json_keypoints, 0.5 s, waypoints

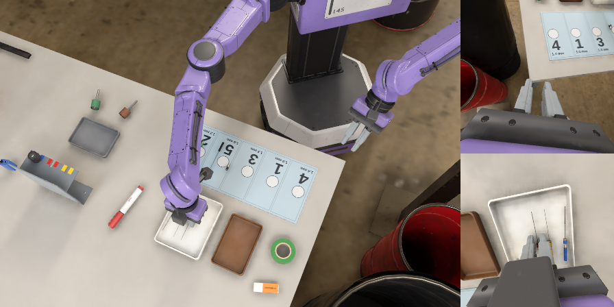R 605 -595 17, 11 -9 -99, -59 -80 0, 11. L 509 -134 60, 36 -49 -80, -81 -59 0, 22. Camera 914 -465 1152, -38 1 -92, 21 98 -7
{"right": {"points": [591.6, -584.5, 135.6, 614.1, -582.4, 16.7, 595.8, -607.2, 16.8]}, "left": {"points": [466.3, -75.2, 155.9, 492.2, -145.9, 60.2, 525.7, -121.3, 60.2]}}

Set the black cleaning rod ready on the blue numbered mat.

{"right": {"points": [569.2, -570.2, 172.5, 589.1, -565.8, 53.2, 570.7, -590.6, 53.3]}, "left": {"points": [466.3, -75.4, 156.1, 492.2, -146.0, 60.3, 525.7, -121.5, 60.3]}}
